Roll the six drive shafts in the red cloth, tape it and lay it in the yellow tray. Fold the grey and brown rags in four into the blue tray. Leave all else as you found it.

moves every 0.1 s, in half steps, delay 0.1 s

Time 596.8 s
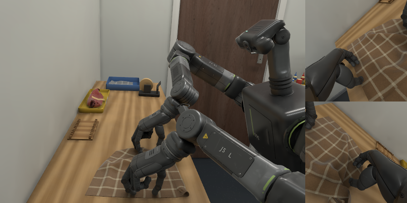C518 R503606431498600497400498491038t515520624i524573625m507574625r490540566l479539560e533536512 L502606380498600504600503495038t515480624i524427625m506427625r490460566l479461559e571565311

R502506502 L502506502
hold
L500506500t501500500
Rt500500501
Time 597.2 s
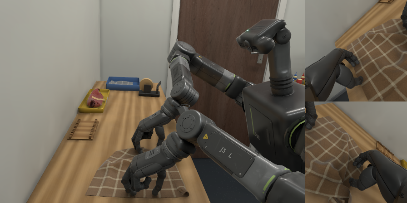C518 R503606431498600496400497491038t515520624i524573625m507574625r490540566l479539560e533536512 L502606381498600504600503495038t514480624i524427625m506427625r490460566l479461559e571565311

hold
Rt500502500i500498500m500497500 Lt501497500i500503500m500502500
Rt500507500i500492500m500492500 Lt500492500i500508500m500508500
Rt500512500i500489500m500488500 Lt500488500i500512500m500511500
Ri500489500m500489500 Lt500488500i500510500m500511500
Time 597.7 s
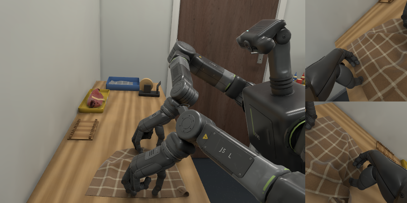C518 R503606431498600496400498491035t515521624i524571625m507571625r490540566l479539560e533536512 L502606380498600504600502495034t515479624i524430625m506429625r490460566l479461559e571565311

R500506502t500507500i500495500m500495500 Lt501496500m500505500
Rt500505500i500497500m500497500 Lt501497500m500503500
Rt501501500 Lt501501500m501500500
Rt502511497i499494499m499494498r500500499l500500499 Lt501490497i499505498m500505498r500500498l500500499
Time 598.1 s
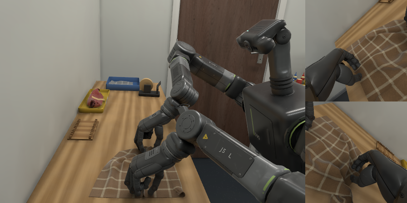C518 R503606431498600496400498491016t514530625i524561625m507561625r490540566l479539560e533536512 L501606380498600504600502495015t514469624i524440625m506439625r490460566l479461559e571565311

Rt503521493i498489497m499489496r500500497l501500497 Lt502480493i498511496m499510496r500500497l500500497
Rt502521493m499489496 Lt503476491i498513495m499511495
Rt501511496i499495498m500494498r500500497 Lt502483494i499509497r500500497
Rt500505498i500497499m500497499r500500497l501500497 Lt501487495i499506498m500506498r500500497l501499498
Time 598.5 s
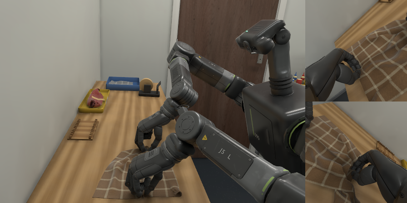C518 R503606431498600496400498491000t516541622i523554624m506554623r490540564l479539558e533536512 L501607380498600504600502495000t516460621i522446623m506445623r490460564l479461557e571565311

Rt499502500i500498500m500499500 L504502503t501490496m500505498l501499498
Rt499499500i500499500r500500497 Lt500493498i499505499m500504499r500500497l501499498
Rt499498501i500500501m500500501r500501497l500500498 Lt500497499i500503499m500502500l500500498
Rt499498501r500501498l500501499 Lt500500501i500502500m500501501r500499497l500500498
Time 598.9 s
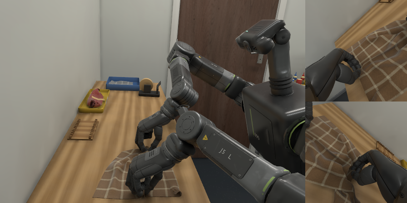C518 R503606431497600496400497491000t516540622i523554624m506554624r490540560l479539555e533536512 L501606380497600504600503495000t516459622i523445624m506445623r490460561l479460555e571565311

Rt499497501m500501501r500502500 Lt500501501m500500501l500500498
Rr500501502l500501501 Lt499502501i500501500l500499499
Rr500500503l500500502 Lt499502501r500499500
Rt499497501i501501500r500499503l500500503 Lt499503501m500499501r500499502l500500502
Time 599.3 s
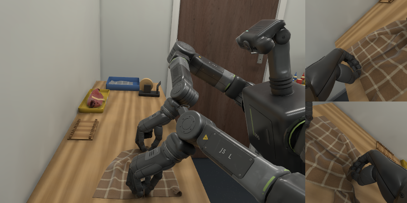C518 R503606431497600496400497491000t516539623i523554625m506554624r490541560l479540554e533536512 L501606380497600504600503495000t516460623i523446624m506445624r490459558l479460552e571565311

Li500500501r500500503l500501503
Rr500500502l500499502 Lt499504501r500501503l500501503
Lr500501503l501501503
Rr500500502
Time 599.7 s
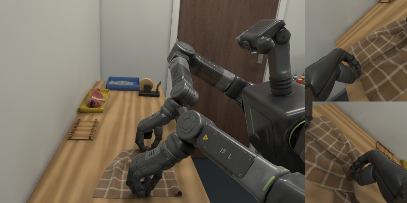C518 R503606431497600496400497491001t516538623i524555625m506554624r490540563l479540557e533536512 L501606380497600504600503495001t516461623i523446625m506445624r490459561l478460555e571565311

Lr500500502
Rt500500501i500499500m501500500l501500501 Lt500500501i500501499m500501500l500500501
Rt500508497i499495498m500496498r500500499l501500500 Lt501491497i499505498m500505498
Rt502517493i498491496m500492496r500500497l501501498 Lt502482493i498510496m499509496r499499498l500499498
R502502502t502523489i497488495m499488494 L502504500t503476489i498512495m499511494r500500497
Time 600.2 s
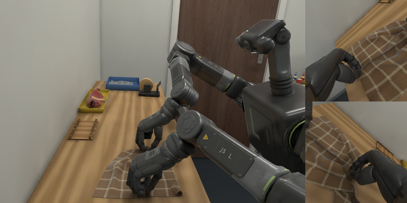C518 R503606431498600496400497491000t516540623i524553624m506553624r490541564l479539558e533536512 L502606380497600504600503495000t516460623i523447625m506446624r490459563l479461557e571565311

Rr500500497l500500498 Li498512495
Rt502522490r500500497l500500498 Lm500510495r500500497l500499498
Rl500500498 Li497512495l500499498
Rt502523490r499500497l500501498 Li497513495r500500497l500499498
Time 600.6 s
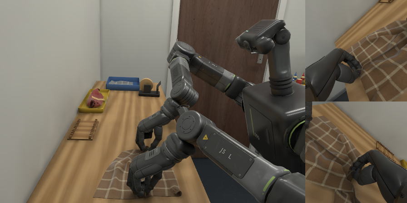C518 R503606431498600496400497491000t516540623i523552624m507553624r491540560l479540555e533536512 L501606380498600504600503495000t516459623i524447625m506448623r490459560l479459554e571565311

Ri498489495l500501498 L502502502m499511495r500499497l500499498
Rm498488494r500501498l500501498 Lt503477490l500499498
Ri497488495r500501498l500501498 Lt503476489
Li495513494r499499499l500500499
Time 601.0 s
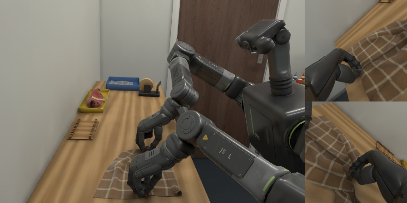C518 R503606431498600496400497491000t516541623i524552624m504551623r490541558l478541552e533536512 L501606380497600504600503495000t516459623i525448625m507448624r490458557l478458552e571565311

Rr500501499l500501499 Lm498511494
R502500502m502492496
Rr500502499
Lt503476489
Rt502522489
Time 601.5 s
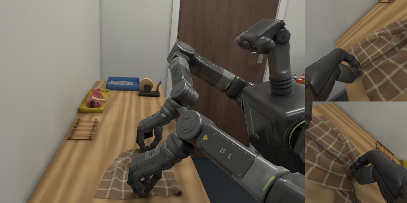C518 R503606431498600496400497491000t516542623i523553625m505549623r490542556l478542551e533536512 L501606380497600504600503495000t515459623i524448625m508449624r490457556l478458551e571565311

Rm500491495 L502502500
hold
R502498502 L502500500
R502496502 L502498500
R502494502 L502494500
R502492500 Li496514494
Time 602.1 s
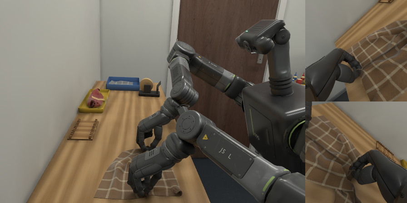C518 R503606432498600497400497491000t517542623i523553625m506550623r490543556l478542551e533536512 L501606380498600504600502495000t515459623i524448625m508449624r490457556l478458551e571565311

L502494502
hold
R502498502
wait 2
R497496506500498500500
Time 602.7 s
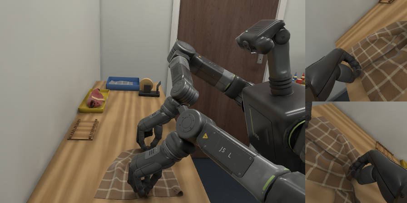C518 R503605431498600497400497491000t517542623i523553625m506550623r490543556l478542551e533536512 L501605380498600504600502495000t515459623i522447625m508449624r490457556l478458551e571565311

R492494511500494500500
R485490518502488500500
R478488522502486500500
R475488524500484500500t501523489i497486494
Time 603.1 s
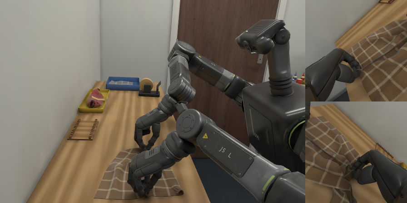C518 R500604434498600497401498485000t517542623i523553625m506550623r490543556l478542551e534536515 L501605380498600504600502495000t515459623i522447625m508449624r490457556l478458551e571565311

R475488524500484500500
R474492522502484502500
R472496519502484502500i498486494
R472502517500484500500
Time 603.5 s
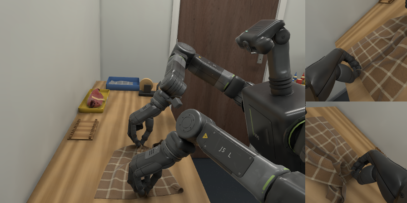C518 R495602438498600498403497474000t517542623i522554625m506550624r490543556l478542551e535538521 L501605380498600504600502495000t515459623i522447625m508449624r490457556l478458551e571565311

R470506519500484500500
R470508517500486500500m499490494
R473508515500488500500
R480506511498490502500
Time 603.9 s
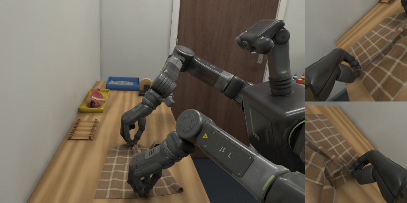C518 R488604441498600498407498464000t518542623i524553625m505550623r490543556l478542551e536541526 L501606380498600504600502495000t515459623i522447625m508449624r490457556l478458551e571565311

R486504508498492502500
Rm500491495
hold
hold
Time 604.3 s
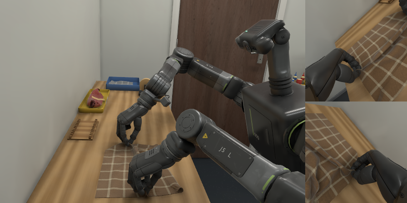C518 R485605442498600497409497460000t517542623i524553625m504547622r490543556l478542551e536544528 L501605380498600504600502495000t515459623i522447625m508449624r490457556l478458551e571565311

hold
Rm502494497
Rt500518492i497490496m502497498r500500501l500500501
Rt499501498i499503499m503510501r500498504l501498503
Rt498484501i500514500m501519502r500497508l501499505
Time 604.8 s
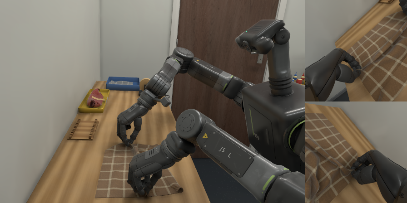C518 R485605442498600497409497460000t517542623i524553625m504547622r490543556l478542551e536544528 L501606380498600504600502495000t515459623i522447625m508449624r490457556l478458551e571565311

Rt497478502i500518500m502522503r500498505l500498504
Rt497477502i500518500m501522502l500499503
Rt499488501i500509500m501511501r500500502l500500502
Rt500496500r500499503l500500502
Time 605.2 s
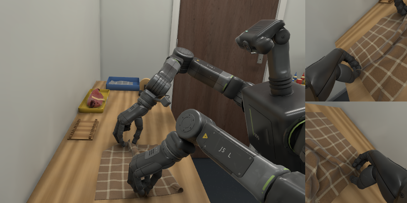C518 R485605442498600497409497460031t515524624i524571625m506569625r490540562l478540556e536544528 L501606380498600504600502495000t515459623i522447625m508449624r490457556l478458551e571565311

Ri500499500r500500502
Rm500499500r500500502l500500502
Rl501499502
hold
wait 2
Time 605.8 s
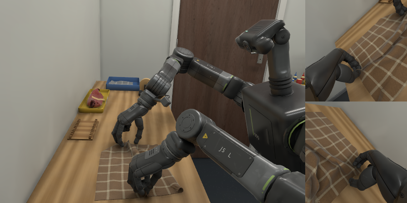C518 R485605442498600497409497460038t515520624i524573625m506573625r490540566l479539560e536544528 L501606380498600504600502495000t515459623i522447625m508449624r490457556l478458551e571565311

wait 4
R504490501500502498500e501490494
R506482501500506498500
R509472498500512500500
R515474497500518500500
R522478492500524502500
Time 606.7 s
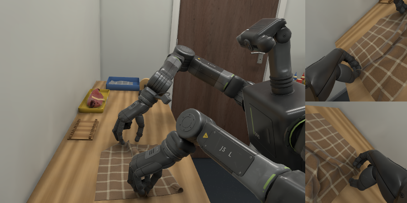C518 R486602442498600497407498464038t515520624i524573625m506573625r490540566l479539560e536541527 L502605380498600504600502495000t515459623i522447625m508449624r490457556l478458551e572564311

R530488489500526502500
R532500490502526500500
R528510491500522498500
R520516493500512500500
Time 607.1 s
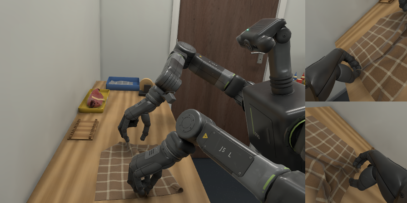C518 R491600440497600498402497481038t515520624i524573625m506573625r490540566l479539560e536537522 L501606380498600504600502495000t515459623i522447625m508449624r490457556l478458551e571564311

R511516498500504500500
hold
hold
hold
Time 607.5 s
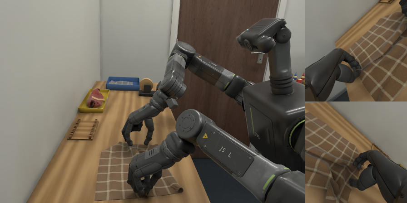C518 R494603439498600498401497487038t515520624i524573625m506573625r490540566l479539560e535537520 L501606380498600504600502495000t515459623i522447625m508449624r490457556l478458551e571564311

R502502502
R504506503
R503508505
R505508507
R505510507
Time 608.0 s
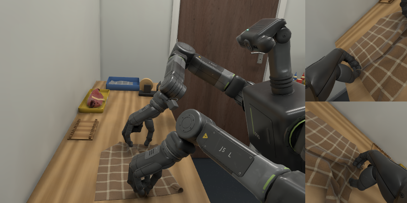C518 R494604439498600498401497486038t515520624i524573625m506573625r490540566l479539560e535538520 L501606380498600504600502495000t515459623i522447625m508449624r490457556l478458551e571564311

R503510507
R503508505e500500500
R503506505
hold
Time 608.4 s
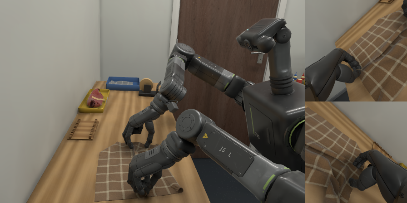C518 R495606440498600498401497486038t515520624i524573625m506573625r490540566l479539560e535538521 L501606380498600504600502495000t515459623i522447625m508449624r490457556l478458551e571565311

Rt500504500i500498500m500498500r500500499l500500499
R502506502t500508499i499496500m500496499r500500497l500500497
Rt500509499m500495499l501500497
Rr500500497
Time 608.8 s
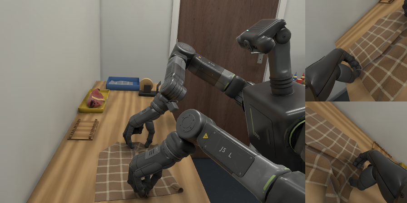C518 R495606440498600498401498486034t516522624i524571625m506571625r490540565l479539559e535538521 L502605380498600504600502495000t515459623i522447625m508449624r490457556l478458551e571565311

Rt500502500i500498500r500500497l501501497
Rt500499501i500499500
Rm500500501r499501498l500501498
Rt500500501m500499501
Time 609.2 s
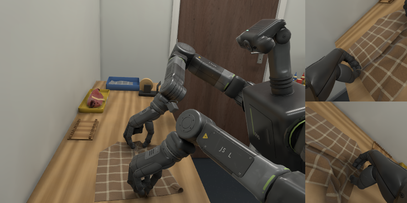C518 R495606440498600498401498486025t516528623i523569625m506568624r491540561l479540555e535538521 L501606380498600504600502495000t515459623i522447625m508449624r490457556l478458551e571565311

Rt500508498i500495499m500495499l500500501
Rt501518495i499490498m499490497l500501500
Rt502524492i499487497m499488496r500501498l500501498
Ri499489497m499490496
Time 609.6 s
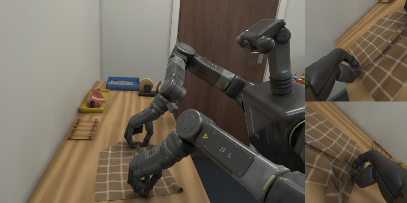C518 R494606440498600498401497487008t516539621i523562624m506561623r490541560l479541555e535538521 L501606380498600504600502495000t515459623i522447625m508449624r490457556l478458551e571565311

Rt501512496i499492498m500492498r500501497
Ri499492498l500501498
Rt501510496i499491498m500492498r500501498
Rt501512495i499489497m500491497
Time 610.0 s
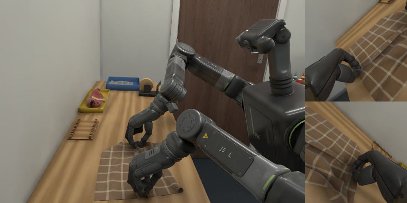C518 R494606440497600498401497487000t517545619i522559624m506558623r490542557l478542552e535538521 L501605380498600504600502495000t515459623i522447625m508449624r490457556l478458551e571565311

Rt500511496r500501499
Rt500509497i499491497m500492497
Rt499506498i499493498m500494498
Rt499503500i500494499m500495499
Rt499500501i500495499m500496499
Rt498498501i500497499m500498499
Rt498497501m500498499
Rt498497501i500499500m500499500r500500501l501499501
